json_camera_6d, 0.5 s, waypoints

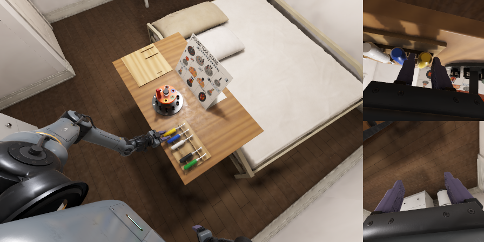R 77 528 699, -24 41 88, 27 90 -35, 80. L -102 91 1012, 64 -16 75, -55 -78 30, 34. Base. Camera 1014, 0 -36 -93
{"right": {"position": [0.077, 0.528, 0.699], "rotation": [0.933, -0.152, 0.326, 0.268, 0.899, -0.347], "gripper": 0.080}, "left": {"position": [-0.102, 0.091, 1.012], "rotation": [-0.539, 0.607, 0.584, -0.549, -0.779, 0.303], "gripper": 0.034}, "base": [0.000, 0.000, 0.000]}

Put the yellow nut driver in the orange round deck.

{"right": {"position": [0.077, 0.528, 0.699], "rotation": [0.933, -0.152, 0.327, 0.268, 0.899, -0.347], "gripper": 0.080}, "left": {"position": [-0.102, 0.093, 1.017], "rotation": [-0.539, 0.607, 0.583, -0.550, -0.779, 0.302], "gripper": 0.000}, "base": [0.000, 0.000, 0.000]}
